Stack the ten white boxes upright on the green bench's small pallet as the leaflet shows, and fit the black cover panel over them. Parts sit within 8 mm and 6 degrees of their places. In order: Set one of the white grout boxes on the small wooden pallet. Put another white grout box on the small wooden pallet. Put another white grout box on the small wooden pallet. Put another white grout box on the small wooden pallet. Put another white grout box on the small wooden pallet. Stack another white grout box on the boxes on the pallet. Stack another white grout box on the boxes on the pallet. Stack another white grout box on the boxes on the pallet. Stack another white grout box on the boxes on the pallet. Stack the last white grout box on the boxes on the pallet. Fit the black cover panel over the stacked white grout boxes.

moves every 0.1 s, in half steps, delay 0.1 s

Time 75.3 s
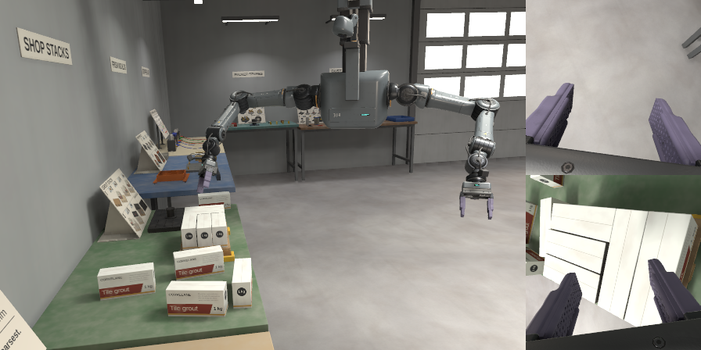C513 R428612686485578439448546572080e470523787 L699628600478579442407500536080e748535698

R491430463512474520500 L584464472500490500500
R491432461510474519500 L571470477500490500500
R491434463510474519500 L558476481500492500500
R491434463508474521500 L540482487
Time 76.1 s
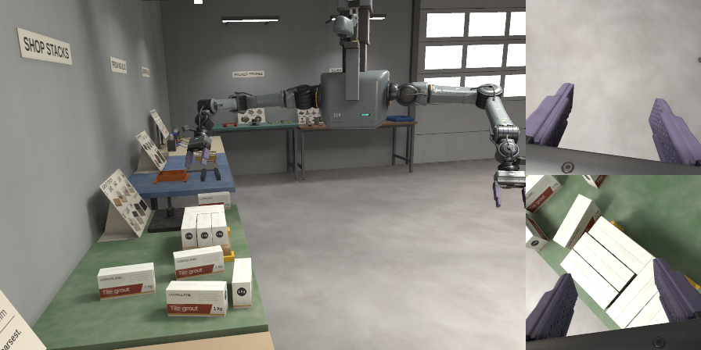C513 R425584670483581444415517550080e469525776 L722618593483579441404499527080e749525698

R494446469503478518500
R495454472501482514500
R496462478500486512500
R497472484499490508500
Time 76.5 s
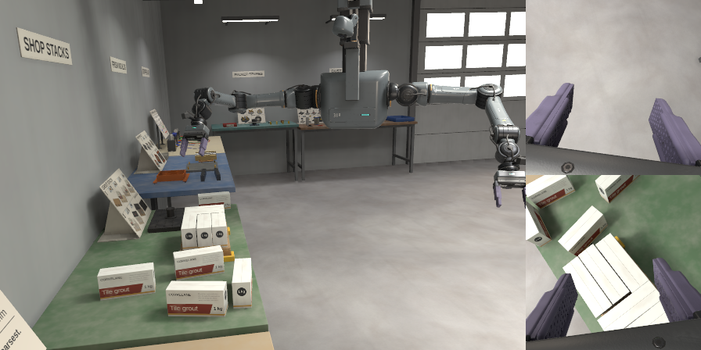C513 R423571663482580442406504535080e468524768 L722618593483579441404500527080e749525698

R498482490499492504500
hold
R500500498500500502500
hold
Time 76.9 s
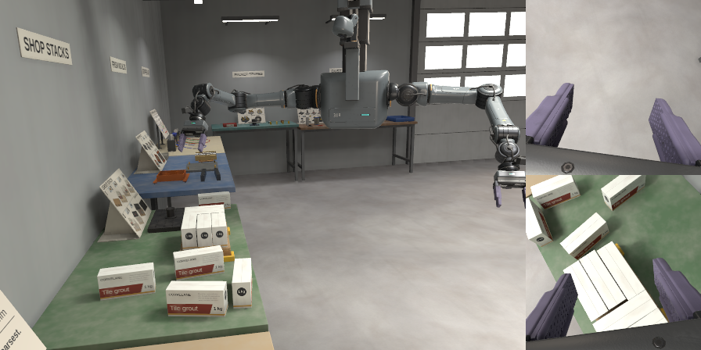C513 R423567661483579441404500529080e468523766 L722618593483579441404500527080e749525698

R500500500
hold
hold
B502496495
B507484482
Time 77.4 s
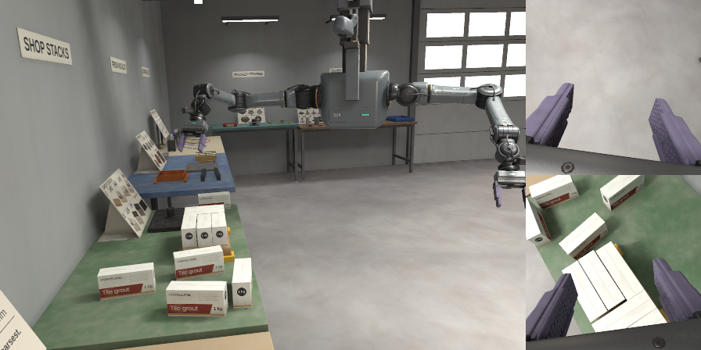C513 R423567661482579441404500529080e468523766 L722618593483579441404500527080e749525698

B514471467
B519462456
B520460454
B517468463
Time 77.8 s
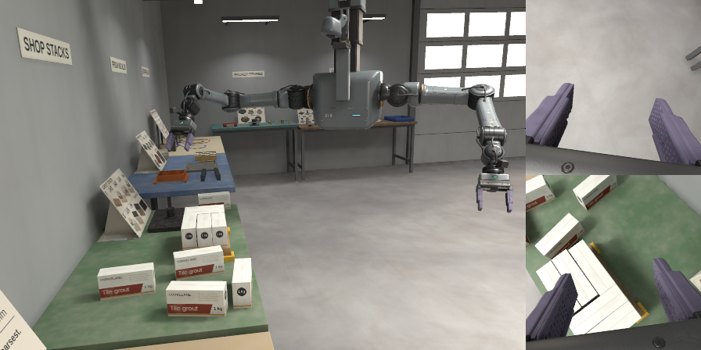C513 R403567677476579443407499538080e457523778 L694618582477579443407499536080e731525684

B510482479
B505492489
B509488484
B518477469
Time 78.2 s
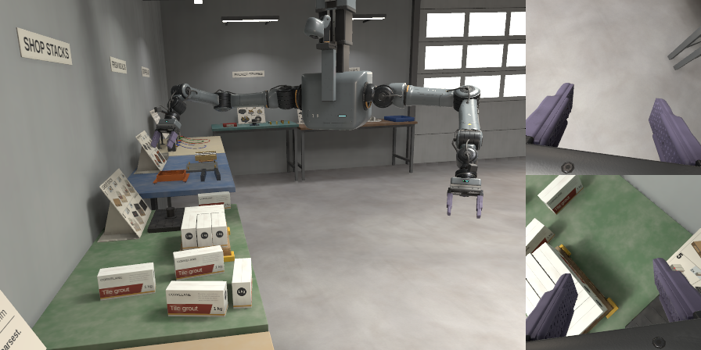C513 R385567693472579445411500545080e447523790 L668618574473579445410500544080e710525671

B525467457
B527465455
B522471464
B512484479
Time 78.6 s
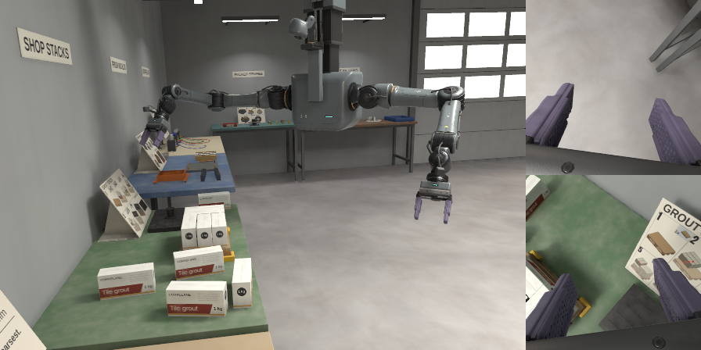C513 R363566714465579449417499555080e437523803 L630618564467579448415499553080e687525657

B506493489
B512490482
B523480466
B531471454
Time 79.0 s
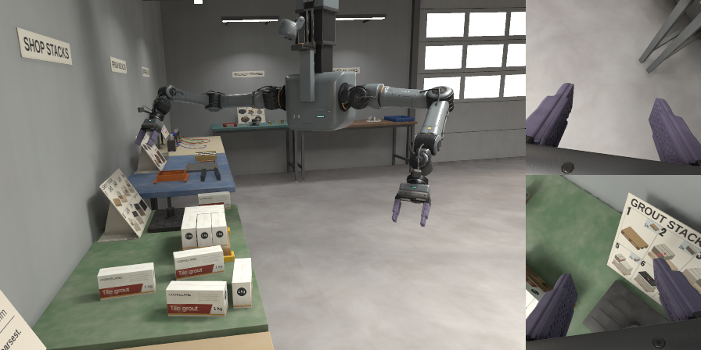C513 R355568726463579451420500560080e432523810 L614618561464579450419500558080e673525650

B532469452
B526475461
B515486477
B508494489
